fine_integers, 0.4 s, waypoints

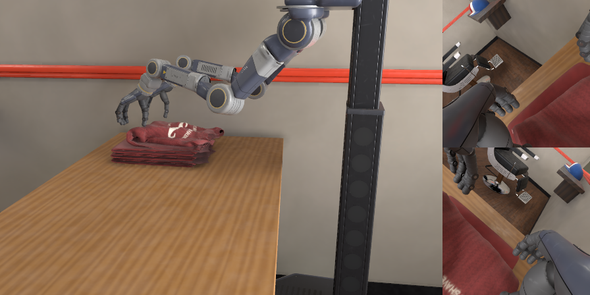R 686 -161 935, 3 8 -100, 95 29 5, 61, tips 15 9 124, 21 84 126, 4 85 125, -13 85 122, -28 87 109. L 688 28 946, 4 -7 -100, -100 7 -5, 60, tips 14 -9 124, 21 -84 125, 4 -85 125, -12 -85 122, -28 -87 110. Base. Camera -41 1492 1309, 25 -93 -28, -97 -26 0
68609,-16055,93487,-18468,-25026,-1308,6063,1509,877,12436,2108,8392,12563,429,8487,12504,-1251,8462,12203,-2760,8692,10940,68803,2817,94593,21278,-22871,1277,5988,1448,-947,12441,2086,-8412,12543,392,-8460,12536,-1234,-8472,12181,-2792,-8657,10952,0,0,0

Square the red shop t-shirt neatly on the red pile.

68956,-16028,89005,-18402,-25103,-1392,6070,1515,875,12437,2104,8410,12563,434,8492,12500,-1258,8417,12204,-2759,8687,10942,69133,2656,89314,21273,-22861,1256,5968,1454,-946,12442,2082,-8431,12543,396,-8479,12539,-1228,-8410,12180,-2772,-8569,10947,-1,-13,1
